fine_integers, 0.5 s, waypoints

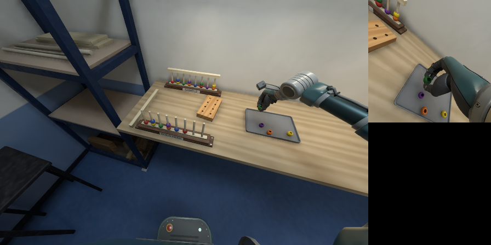R 616 -368 999, 1 -1 -100, 98 -20 1, 14, tips 15 31 124, 24 60 126, 6 59 125, -10 41 57, -22 41 52. Base. Camera 131 -1 1423, 65 4 -76, 5 -100 0
61594,-36780,99855,24200,19805,17,1384,1475,3111,12403,2419,6041,12567,592,5949,12483,-998,4091,5738,-2170,4083,5216,0,0,0

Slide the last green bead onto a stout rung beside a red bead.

58501,-25927,104742,23805,20326,-56,24,1669,4503,12012,2242,5217,12285,575,5431,12281,-990,4312,5572,-2182,4210,5042,2,22,-2
